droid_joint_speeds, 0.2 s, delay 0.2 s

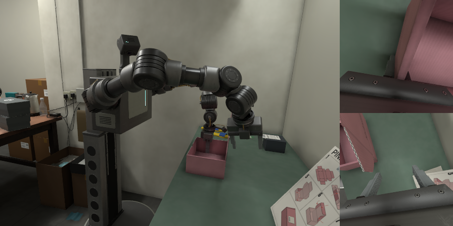R joints 116 26 -127 67 -42 42 -121, 700 -209 214, 18 47 -87, 98 -5 18, 79. L joints 106 13 -125 102 -57 9 -2, 510 136 19, 0 0 -100, 4 -100 0, 9. Torso joints 655. Base. Camera 663 -970 493, -33 92 -23, 94 34 3

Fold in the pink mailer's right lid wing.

[-0.08, 0.54, 0.36, 0.81, 0.18, -0.34, 0.28, 0.28, 0.00, -0.01, 0.00, 0.01, -0.01, 0.00, 0.02, 0.92, 0.000, 0.000, 0.000, 0.00]
